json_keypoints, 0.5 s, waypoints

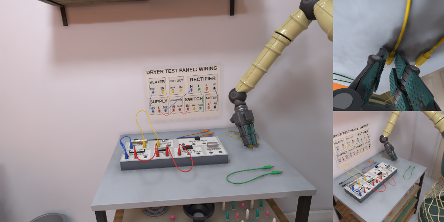R 545 -337 29, -45 31 -84, -56 -83 0, 17. Camera 176 597 499, 66 -68 -30, -73 -68 -6
{"arm": {"points": [598.7, -374.0, 129.4, 555.3, -321.8, 28.7, 534.3, -352.6, 28.7]}}

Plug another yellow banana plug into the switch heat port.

{"arm": {"points": [595.6, -375.5, 124.9, 552.8, -323.9, 24.4, 535.3, -346.9, 24.2]}}
